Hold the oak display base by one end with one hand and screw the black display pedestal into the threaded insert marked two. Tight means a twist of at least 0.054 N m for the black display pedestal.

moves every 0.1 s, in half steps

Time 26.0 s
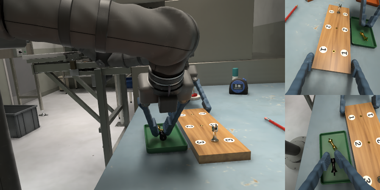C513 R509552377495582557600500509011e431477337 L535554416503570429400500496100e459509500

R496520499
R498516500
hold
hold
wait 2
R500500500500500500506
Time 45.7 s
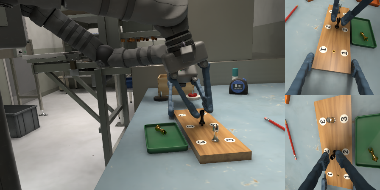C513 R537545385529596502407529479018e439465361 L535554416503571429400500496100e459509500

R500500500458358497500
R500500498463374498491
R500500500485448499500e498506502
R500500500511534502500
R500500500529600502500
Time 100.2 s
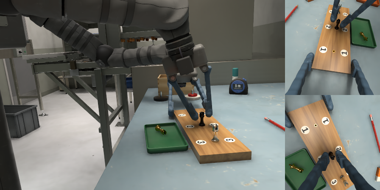C513 R537546385528596505595472488018e438469362 L535554416503571429400500496100e459509500

R500500500462366496500
R500500500464368496500
R500500500464368494500
R502500500463368492500
R502500500463366492500
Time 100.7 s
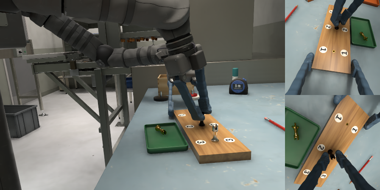C513 R537546385528596506562477575018e439468362 L535554416503570429400500496100e459508500

R500500500463366492500
R500500500463368492500
R500500500463368492500
R500500500463368492500
R500500500463368492500
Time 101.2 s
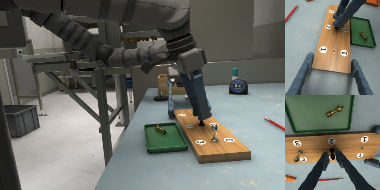C513 R537546385528596507473501596018e439467362 L535554416503571429400500496100e459508500

R500500500463368492500
R500500500463368490500
R500500500463368490500
R500500500465368489500
R502500500465368489500
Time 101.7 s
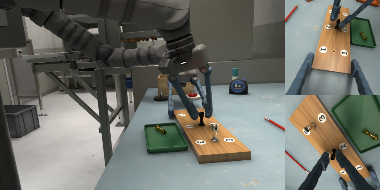C513 R537546385528596508409524533018e439467361 L535554416503571429400500496100e459508500

R500500500465368489500e499504496
R500500500463366488500e499504496
R500500500463366488500e499504494
R500500500463368488500
R500500500464368487500
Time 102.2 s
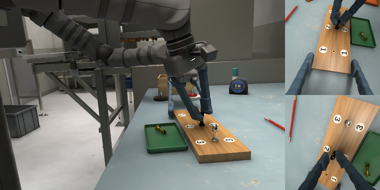C513 R537546385528595510425528440018e439467360 L535554416503571429400500496100e459508500

R500500500466376487500
R500500500476410491500
R500500500487450495500
hold
R500500500498494500482
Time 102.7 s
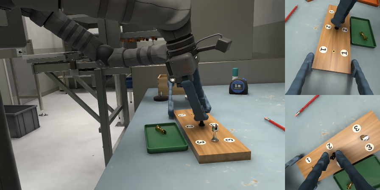C513 R537546385528595511464521409018e439467359 L535554416503571429400500496100e459508500

hold
hold
hold
hold
hold
R500500500502508500500
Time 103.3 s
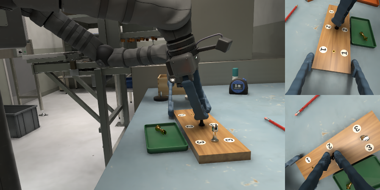C513 R537546385528595511465521409011e439467360 L535554416503571429400500496100e459508500

R500500500513542503500
R500500500526584509500
R500500500537616512500
R500500500542630513500
R500500500542634515500
